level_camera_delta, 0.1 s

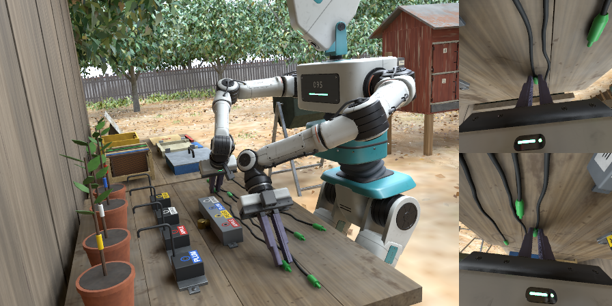R -98 448 1350, -19 77 61, -95 0 -30, 13. L 83 449 787, 19 76 -62, 96 0 29, 14. Base. Camera 1266, -2 23 97, 100 9 0

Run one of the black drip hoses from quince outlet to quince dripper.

R500500500500500500487 L500500500500500500486 B500500500
